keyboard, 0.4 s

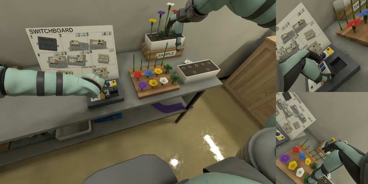R 135 226 409, 0 100 0, -30 0 95, 81, tips 13 -10 103, 18 89 104, 3 90 105. L -144 483 354, 14 99 4, 30 0 -95, 40, tips 13 -14 105, 18 -66 105, 4 -66 105. Base. Camera 552, 3 80 59, 100 -4 0

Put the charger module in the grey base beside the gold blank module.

L> a2 f5 w1 x15
